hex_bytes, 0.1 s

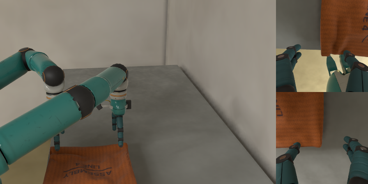R -66 641 1150, 1 100 -4, -15 4 99, 117, tips 0 -68 146, 12 66 147, -12 66 147. L -285 639 1120, 0 100 -5, 15 -5 -99, 115, tips 0 68 146, 12 -64 147, -12 -65 147. Base. Camera 763, 0 38 93, 100 -1 0

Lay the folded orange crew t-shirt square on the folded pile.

7FB7ED7858008008000008007F080280080080080081D7FF7FA81F7888008008000008008108028007E58008007DC7F3800800800
